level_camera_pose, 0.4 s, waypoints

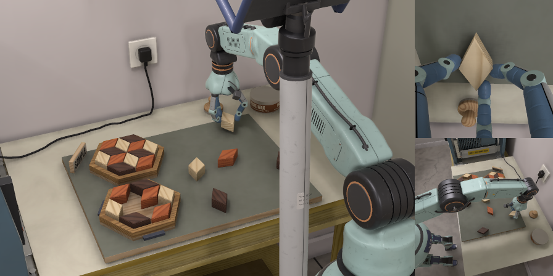R 34 1047 1684, 0 100 0, -100 0 10, 33, tips 0 -40 147, 13 9 146, -14 9 146. Base. Camera 1111, -1 55 83, 100 1 0
R508762671500600500400500510033t500500500i500500500m500500500 B500500500

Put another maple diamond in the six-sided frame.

R497751655500600500400500510018t500507499i497494498m503496498
